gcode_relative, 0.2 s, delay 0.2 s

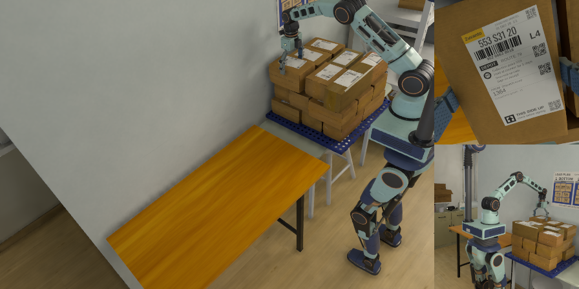R 651 -53 1034, 1 0 -100, -1 -100 0, 132. Base. Camera -329 1184 2027, 60 -41 -68, -67 -72 -16

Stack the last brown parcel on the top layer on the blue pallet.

G91 G1 X-0.1 Y-0.3 Z-4.6 A0.0 B0.0 C0.0 S126.5
